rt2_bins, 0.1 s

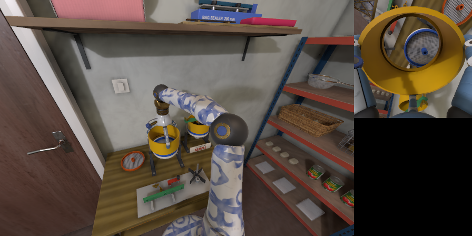R 536 28 1181, 3 1 -100, 100 -2 3, 142, tips 0 -93 139, 80 46 139, -81 46 139. Base. Camera 25 122 1621, 80 -27 -53, -32 -95 0

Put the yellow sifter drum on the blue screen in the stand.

0 143 123 126 128 128 128 0 128 128 128 128 128 128 128 128 128 128 128 128
